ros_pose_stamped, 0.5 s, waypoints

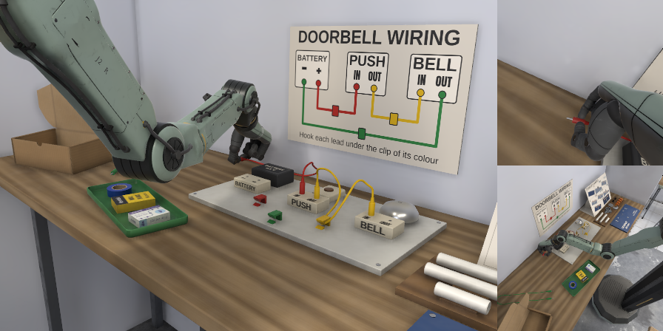R 762 279 27, -2 37 -93, 100 4 0, 0, tips 22 41 128, 25 67 131, 8 53 77, -13 50 69. Camera -110 -547 377, 71 65 -29, 67 -74 0
pose: {position: {x: 0.7616, y: 0.2789, z: 0.0270}, orientation: {x: -0.680, y: -0.708, z: -0.130, w: 0.136}}
gripper: {position: 0.0000}
thumb: {thumb_x: 0.0220, thumb_y: 0.0409, thumb_z: 0.1284}
index: {index_x: 0.0249, index_y: 0.0666, index_z: 0.1308}
middle: {middle_x: 0.0080, middle_y: 0.0525, middle_z: 0.0773}
ring: {ring_x: -0.0133, ring_y: 0.0498, ring_z: 0.0694}

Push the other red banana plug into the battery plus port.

pose: {position: {x: 0.7588, y: 0.2755, z: 0.0398}, orientation: {x: -0.683, y: -0.712, z: -0.113, w: 0.118}}
thumb: {thumb_x: 0.0225, thumb_y: 0.0447, thumb_z: 0.1265}
index: {index_x: 0.0256, index_y: 0.0624, index_z: 0.1289}
middle: {middle_x: 0.0080, middle_y: 0.0534, middle_z: 0.0759}
ring: {ring_x: -0.0133, ring_y: 0.0505, ring_z: 0.0677}
